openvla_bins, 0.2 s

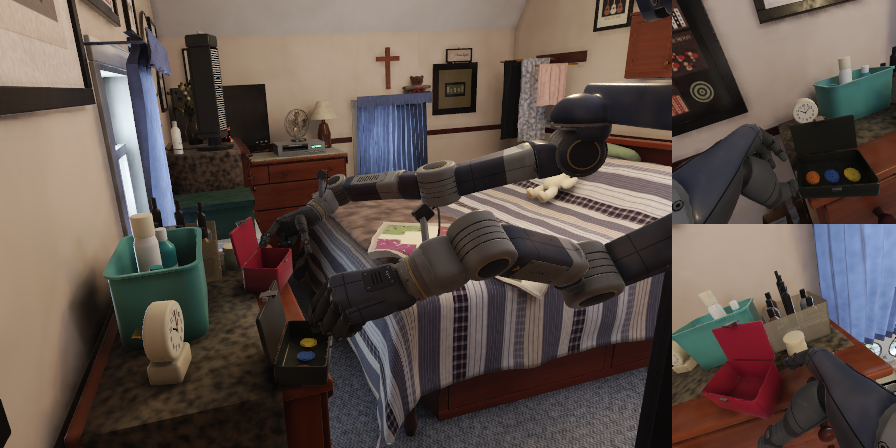R -127 63 1118, -10 79 -60, -99 0 17, 96, tips 15 -12 123, 24 106 124, 6 106 125, -10 40 66, -21 39 59. L -5 147 644, -37 74 56, 92 20 35, 17, tips 15 -24 125, 15 -69 125, 6 -44 74, -10 -40 66, -21 -39 60. Camera 1365, -5 -95 -29

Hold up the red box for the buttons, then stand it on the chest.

121 141 122 128 127 128 255 128 128 128 128 128 128 128 128 128 128 128 128 128 128 128 128 128 128 128 128 128 45 128 128 128 128 128 128 128 128 128 128 128 128 128 128 128
